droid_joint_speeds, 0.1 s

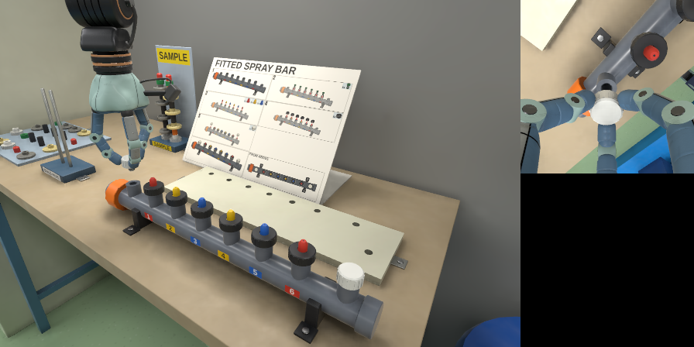R joints -27 23 106 -5 45 -161, 413 216 129, -1 -1 -100, -98 -20 1, 24, tips 0 -21 146, 17 10 147, -18 10 146. Torso joints 287. Base. Camera 118 -289 353, 73 52 -43, 58 -81 1

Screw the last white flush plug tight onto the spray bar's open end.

[0.00, 0.00, 0.00, 0.00, 0.00, 0.00, 0.93, 0.000, 0.000, 0.000, 0.000, 0.000, 0.000, 0.000, 0.000, 0.000, 0.000, 0.000, 0.000, 0.00]
